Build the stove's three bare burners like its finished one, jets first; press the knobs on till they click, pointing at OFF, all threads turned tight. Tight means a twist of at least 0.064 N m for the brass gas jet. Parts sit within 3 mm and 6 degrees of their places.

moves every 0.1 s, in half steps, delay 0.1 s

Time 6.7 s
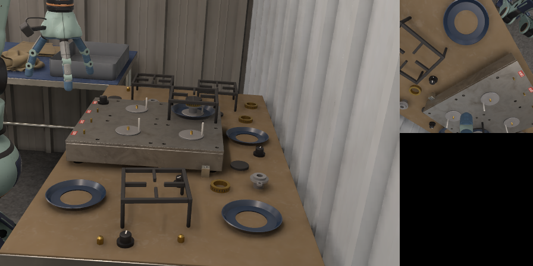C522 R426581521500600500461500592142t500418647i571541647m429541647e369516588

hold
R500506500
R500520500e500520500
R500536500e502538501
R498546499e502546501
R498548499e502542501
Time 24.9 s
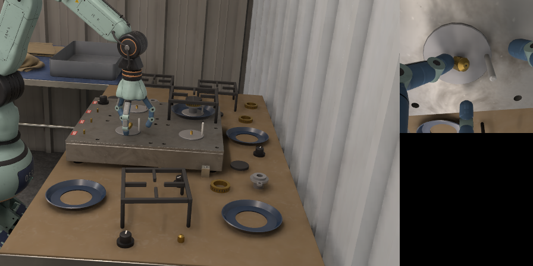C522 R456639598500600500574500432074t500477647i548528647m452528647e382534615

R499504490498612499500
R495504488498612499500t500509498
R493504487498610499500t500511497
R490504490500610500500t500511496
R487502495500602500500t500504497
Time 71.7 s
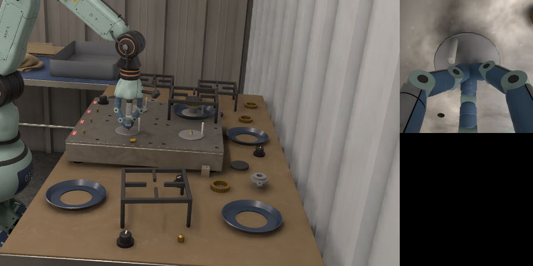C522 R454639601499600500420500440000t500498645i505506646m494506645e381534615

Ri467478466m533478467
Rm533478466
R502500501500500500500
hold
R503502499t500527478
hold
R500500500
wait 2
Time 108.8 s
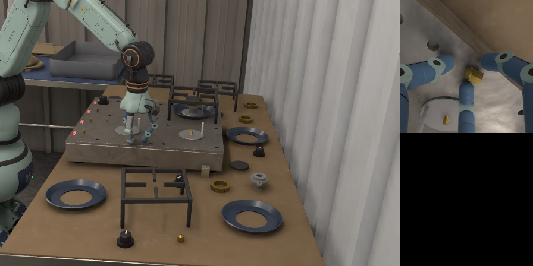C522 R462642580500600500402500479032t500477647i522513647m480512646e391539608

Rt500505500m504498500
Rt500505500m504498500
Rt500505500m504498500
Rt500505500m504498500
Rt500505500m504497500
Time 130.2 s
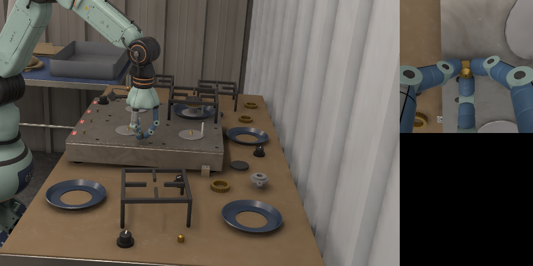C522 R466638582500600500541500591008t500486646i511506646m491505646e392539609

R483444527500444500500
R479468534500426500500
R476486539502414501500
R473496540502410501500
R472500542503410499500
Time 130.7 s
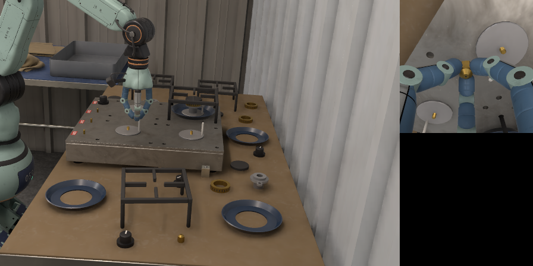C522 R461628591500600501478499597008t500486646i511506646m491505646e383535613

R472500542501412498500
R475502536501422498500
R482508529503436499500
R487522518502458501500
R493534508500480500500
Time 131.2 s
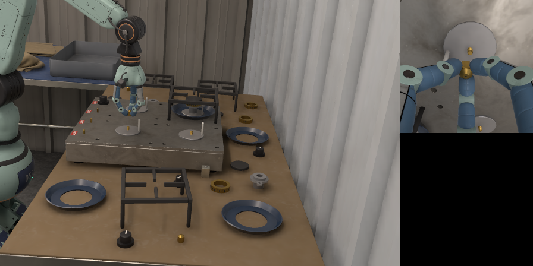C522 R455628600500600502421499561008t500486646i511506646m491505646e376532616

R498532503500492500500
R500520500
R500510500
hold
hold
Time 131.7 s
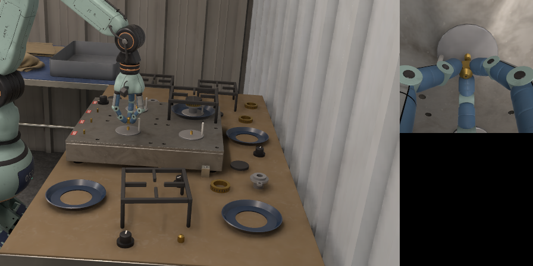C522 R454635601500600502415499553008t500486646i511506646m491505646e378533615

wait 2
R498504499
R496510500
R498510499
R500508500
R500510500
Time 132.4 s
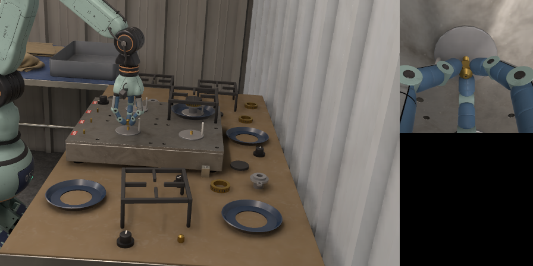C522 R453637601500600502416499554008t500486646i511506646m491505646e378533615

R500510500
R500510500
R500508500
R500508500
R500506500
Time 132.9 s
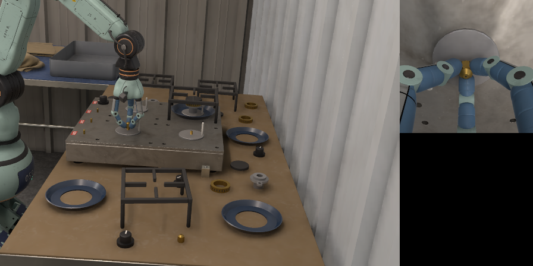C522 R453639601500600502416499554008t500486646i511506646m491505646e380533615

hold
R500502500
hold
hold
R500500500
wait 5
R501500498500538500500
R501500498500578500500
R501500498500592500500
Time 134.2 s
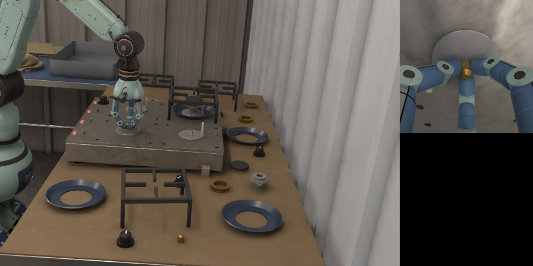C522 R453640601500600502422499563008t500487646i511506646m491506646e380533615

R501500498500592500500m515489490
R501500498500584500500
R501500498500570500500
R501500498500542500500
hold
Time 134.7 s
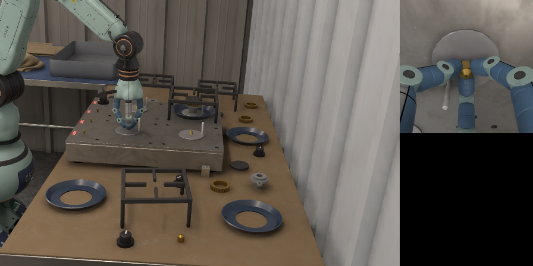C522 R454640601501600501492499600008t500487646i511506646m491505646e379533615

hold
Rt500495499i503501499m498501499
Ri504502500m496502500
Rt500495499
Rt500495501i503502500m496502500
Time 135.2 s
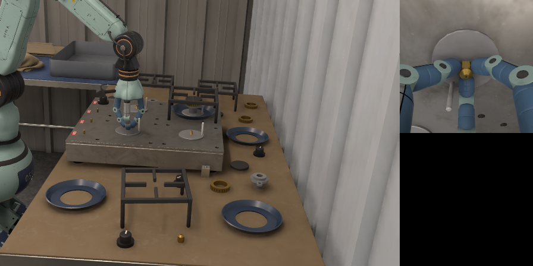C522 R454640601501600501497499600014t500483645i513507646m489507646e379533615

Rt500498501i505503501m496502500
Rt500499501i506504501m495503500
Rt500500501i506504501m495503501
Ri506504501m494503501
Ri507504501m494504501
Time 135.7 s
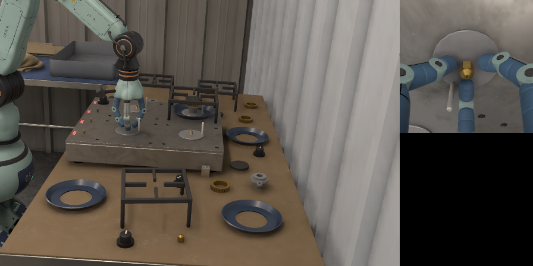C522 R454640601502600501497499600026t500480646i520512647m483510646e379533615

Ri507504501m494504501
Ri507504501m494504501
Ri507504501m494503501
R499502502i506504500m494503500
R499502511499500502500i506503500m494503500
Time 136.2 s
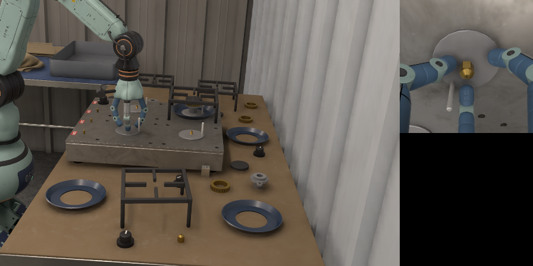C522 R454640601502600501497499600041t500479646i530517648m474515648e379533615

R497504517498508503500i506503500m494503500
R502502513499548502500i506503499m493504500
R507502504499588502500i506504499m493504500
R507500499500608500500t500503499i506504499m493504500
R507500499500612500500t500505499i507504500m494504500
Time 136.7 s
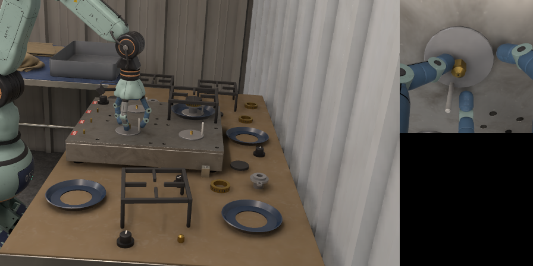C522 R454640603500600500531500595056t500477647i539522648m465520648e380533616

R506500497500610500500t500506498i507504499m494504499
R507502495500612500500t500508497i506503499m494504499
R507502495500610500500t500509496m494503499
R508500493500612500500t500510496m494503499
R507500492501612498500
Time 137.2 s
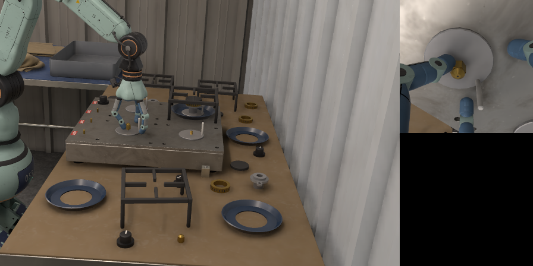C522 R456641602500600499598501521069t500478647i548528647m456526647e382534615

R506500490501612498500t500510497
R504498489500610500500
R504498489500610500500
R502500488500612500500
R499500486498612499500
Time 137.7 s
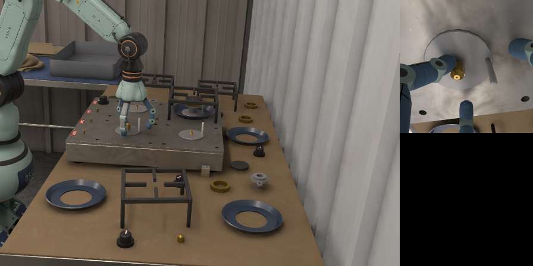C522 R456640600499600500566501425073t500479647i549528647m452528646e382534615

R494500485498612499500t500509496
R491500488498612499500
R488500489500610500500t500509495
R487500490500602500500
R490500494499564502500
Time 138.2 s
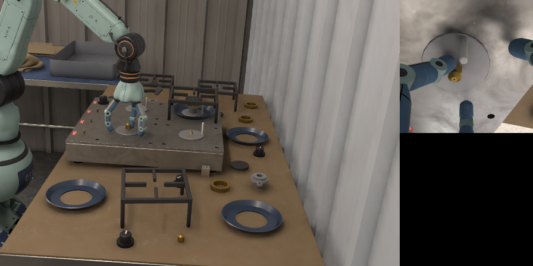C522 R454641598500600501468501405072t500479647i549528647m452528646e381534614

R493498496499524502500t500508497
hold
Rt500508498
R497500498500490500500t500508499
R507500513500450500500t500507499
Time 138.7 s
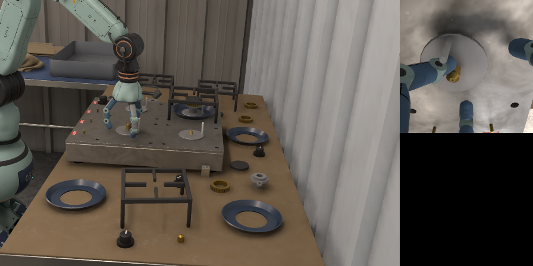C522 R453641597500600500442500419072t500479646i549528647m452528646e380534615

R513500526500408500500
R505500524500390500500t500502499
R497500514500386500500t500496500
R492500507500386500500t500494501
R490500501500386500500
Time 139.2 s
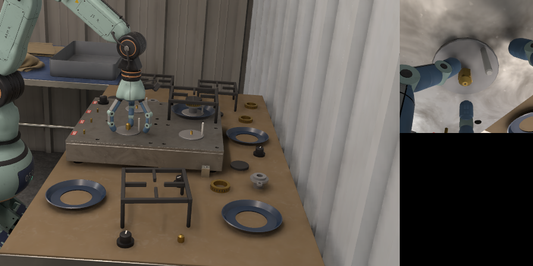C522 R455640602500600500518500402069t500484646i549528647m452528646e381534615

R490500497502386501500
R492500493502388501500
R495500493500386500500
R498500492500386500500
R500500491500384500500
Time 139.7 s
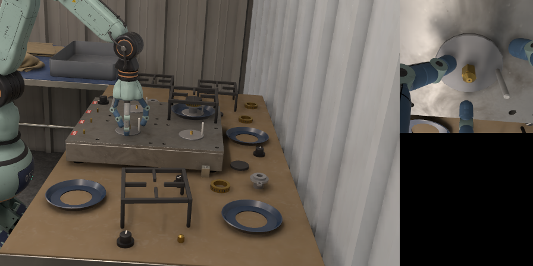C522 R453641601500600500595500470072t500479647i549528647m452528646e379533615

R504500493500386500500
R506500494500388500500
R507500495500386500500
R510500499500386500500
R511500501500386500500
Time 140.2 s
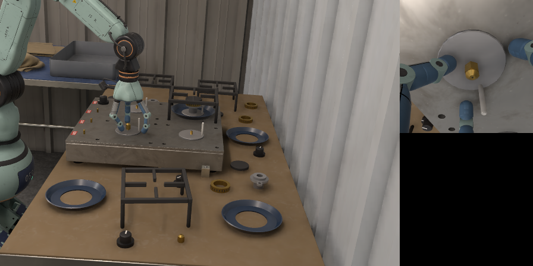C522 R454641599500600500570500571072t500479647i549528647m452528646e380533615

R509500505500386500500
R507500508501386498500
R506500510501386498500
R502500513500394500500
R489500519500436500500
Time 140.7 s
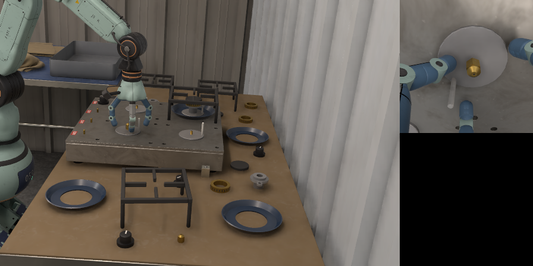C522 R456640600500600500480500598072t500479647i549528647m452528646e382534615

R478500522500486500500
R489500512500546500500
R506500501500592500500
R511500497500610500500t500504499
R508500493500616500500t500505498
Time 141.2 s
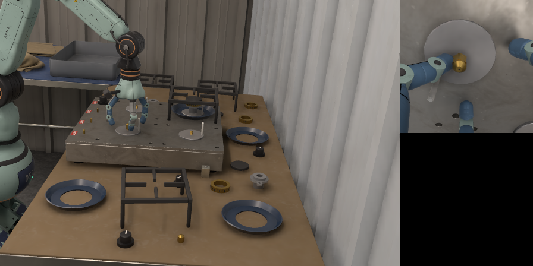C522 R454641604500600500475500597074t500477647i549528647m452528646e380533616

R505500491500616500500t500506498
R504500493500616500500t500507497
R503500495502618501500t500507497
R501500494502618501500t500507497
R503500495500616500500
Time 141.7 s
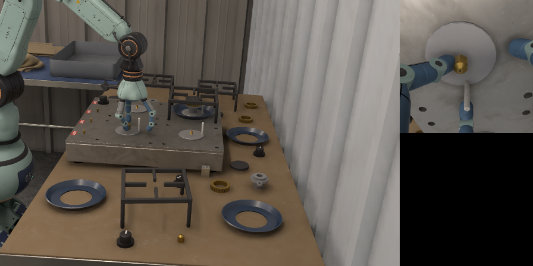C522 R456641601500600500574500567073t500479647i549528647m452528646e382534615

R502498497500616500500t500507498
R502498497500618500500
R503498495500616500500
R503500495500616500500
R504500493500616500500
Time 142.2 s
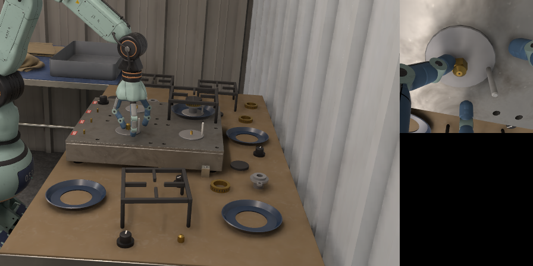C522 R455641600499600500594500465073t500478647i549528647m452528646e382534615

R502498492500616500500t500509497
R501498489498616499500
R498500487498616499500t500509496
R495500488498616499500t500510495
R492500489500616500500
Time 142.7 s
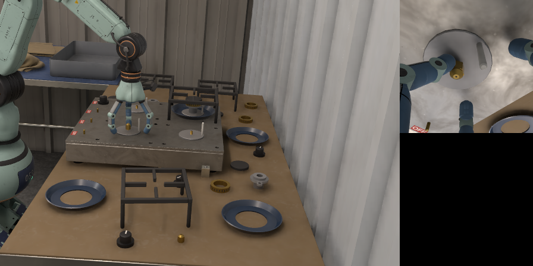C522 R455641598499600500512500401073t500478647i549528647m452528646e382534615

R490500490500608500500t500511495
R491498492498568499500t500511495
Rt500511496
R496500495500504500500
Rt500510497
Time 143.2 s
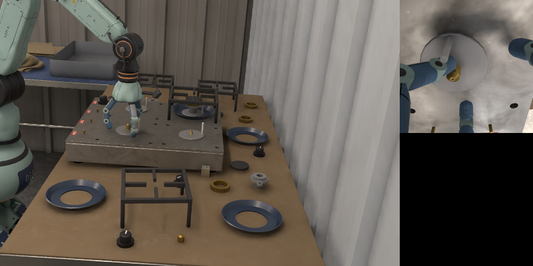C522 R453641597500600500442500418072t500479646i549528647m452528646e380533615

Rt500509497
R495498497t500508498
R497498501499492502500t500507498
R507500513499452502500
R513500526500410500500t500506497
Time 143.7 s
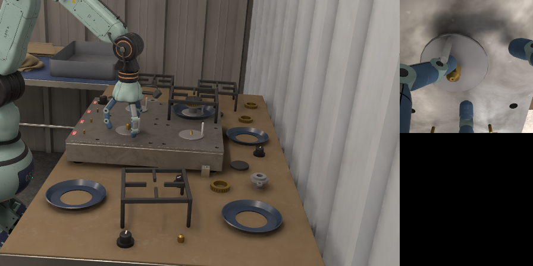C522 R454640597500600500444500417072t500480647i549528647m452528646e380533615

R507500525500388500500t500502498
R497500514500386500500t500496500
R491500504502386501500t500494502
R490500501502384501500
R491500500500384500500
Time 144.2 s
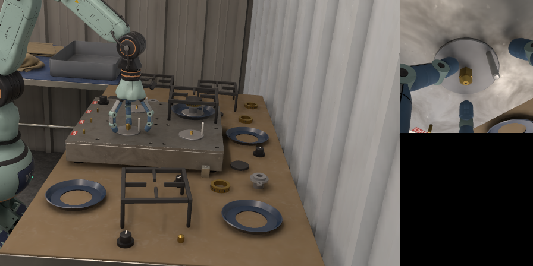C522 R454640602500600500538500408071t500481645i549528647m452528646e381534615

R493500496500386500500
R495500493500386500500
R496500491500386500500
R500500491500386500500
R504500493500386500500
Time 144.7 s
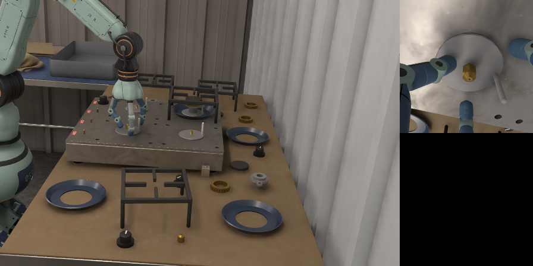C522 R452640601500600499600500491072t500479646i549528647m452528646e379533615

R507500492500386500500
R508500493500384500500
R510500499500386500500
R510500503500386500500
R509500505500386500500
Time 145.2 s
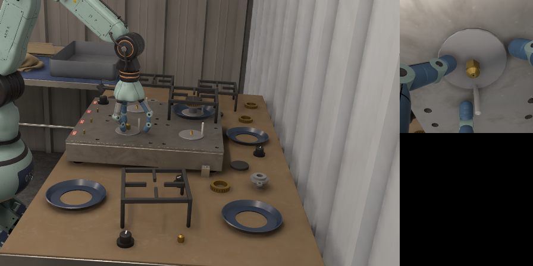C522 R454640599500600500554500584072t500479646i549528647m452528646e381534615

R508500507500388500500
R506500510500384500500
R501500514500392500500
R489500519501436498500
R479500520501486498500
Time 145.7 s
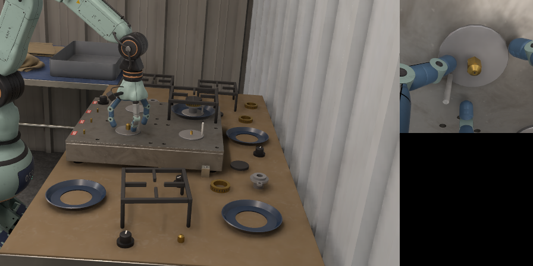C522 R456641601500600500452500588072t500479646i549528647m452528646e382534615

R489500512500546500500
R505500503500592500500
R511500497500610500500t500503499
R508500493500614500500t500505499
R505500491502618501500t500506498
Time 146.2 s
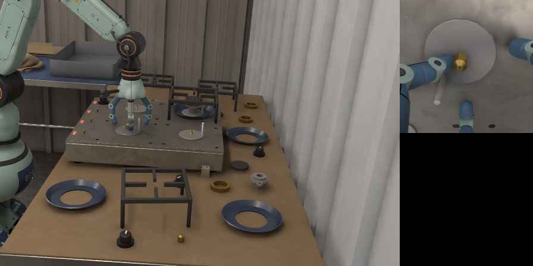C522 R455640604501600500496500600073t500478647i549528647m452528646e380533616

R504500493502618501500t500507498
R503500495499616502500
R501500494499618502500t500507497
R501500494500618500500
R502500497500616500500
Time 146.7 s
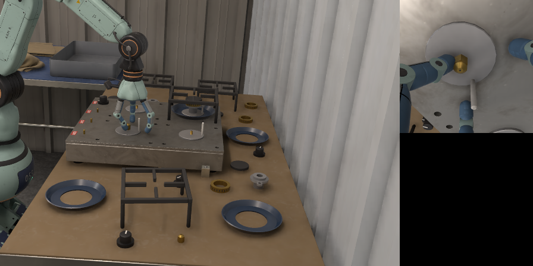C522 R456641601500600499587501549073t500479647i549528647m452528646e382534615

R502500497500616500500
R503498495501616498500
R503498495501616498500
R504500493500616500500t500508497
R502500492500618500500
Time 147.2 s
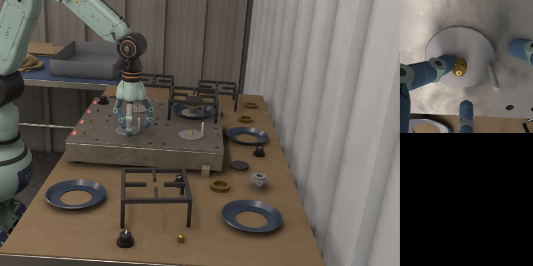C522 R455641599500600500584500446073t500478647i549528647m452528646e382534615

R500498491498618499500t500509497
R500498488498616499500t500510497
R497500489500614500500
R492500489500616500500t500511496
R490500490498608499500
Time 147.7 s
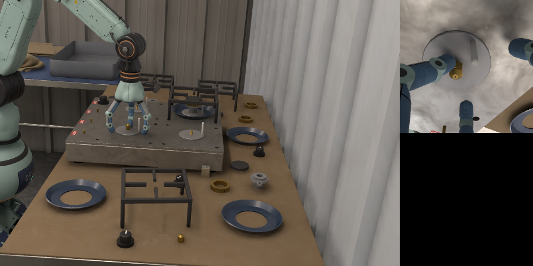C522 R454641598499600500491500400073t500478647i549528647m452528646e382534614

R491500492500568500500
R493500496500526500500t500510495
Rt500509495
Rt500508496
R497498498499492502500t500506497
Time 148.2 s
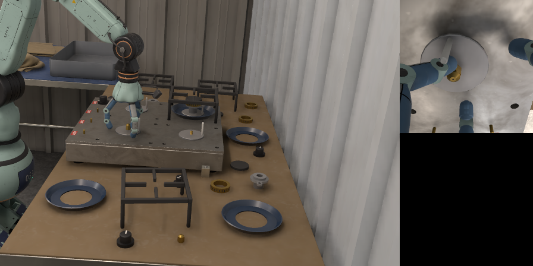C522 R454641597500600500442501419072t500480646i549528647m452528646e380533615

R507498513499452502500
R513500526500408500500t500505498
R507500525500388500500t500502500
R498500512500386500500t500496502
R493500505502386501500t500495502
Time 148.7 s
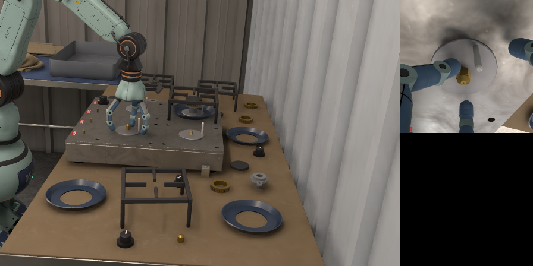C522 R455641601500600500496500400069t500484644i549528647m452528646e381534615

R490500501502386501500
R489500499500384500500
R491500495500386500500
R495498493500386500500
R498500492500386500500
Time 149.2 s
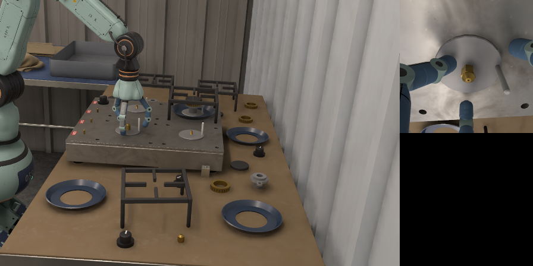C522 R453641601500600500587500451072t500479646i549528647m452528646e380533615

R500500491500386500500
R504500493500386500500
R506500494500388500500
R507500495500386500500
R511500497500386500500
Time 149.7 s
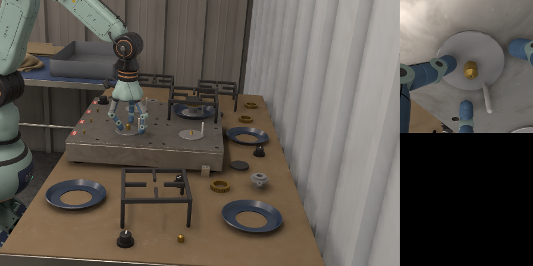C522 R453640599500600500584500554072t500479646i549528647m452528646e380533615

R511500501500386500500
R509500505500386500500
R507500508500384500500
R506500510500384500500
R502500513500394500500
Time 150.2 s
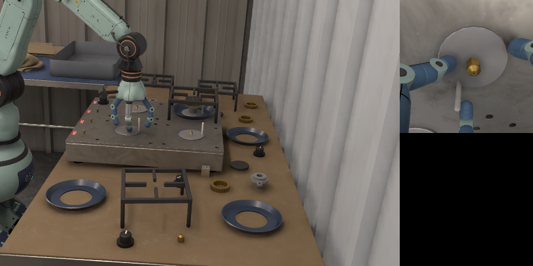C522 R456640600500600500491500600072t500479646i549528647m452528646e382534615

R489500519501436498500
R478500522501486498500
R488500514500546500500
R506500501500592500500
R512502495499610502500t500504499
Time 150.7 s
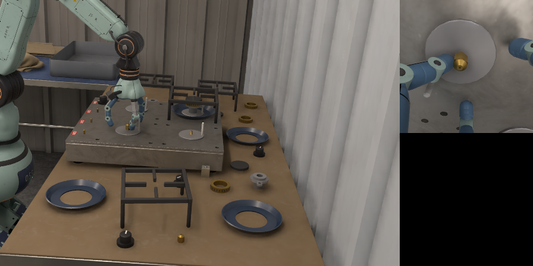C522 R454640604501600500457500590074t500477647i549528647m452528646e379533616

R508500493499616502500t500506499
R506500494500616500500t500506499
R504500493500616500500t500507498
R503500495502616501500
R503500495502614501500t500507496
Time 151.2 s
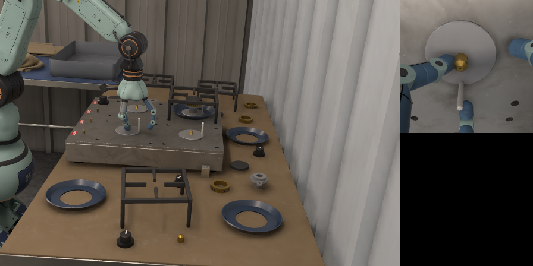C522 R456640602500600499559501581073t500479647i549528647m452528646e382534615

R500500496500616500500
R502500497500618500500t500507496
R502498497500616500500
R503498495500614500500
R503498495500614500500t500508497
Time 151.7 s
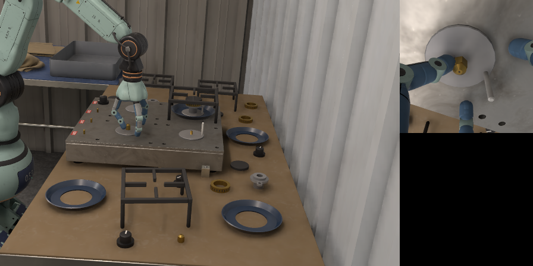C522 R456641600499600500599501485073t500478646i549528647m452528646e382534615

R504498493498616499500t500509498
R502500492498616499500
R501500489499616497500t500509498
R498500487500616500500
R495500488500616500500t500509497
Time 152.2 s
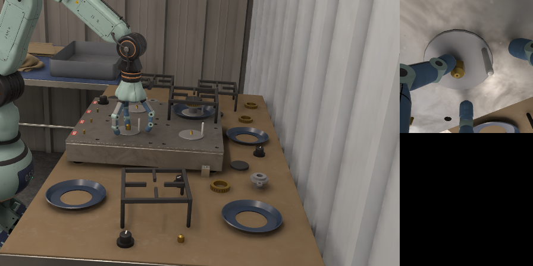C522 R455641599500600500534500406073t500478647i549528647m452528646e382534615

R492500489498616499500t500510496
R489500491498608499500t500510495
R490500494500566500500
Rt500509495
R496498495499504502500t500508495
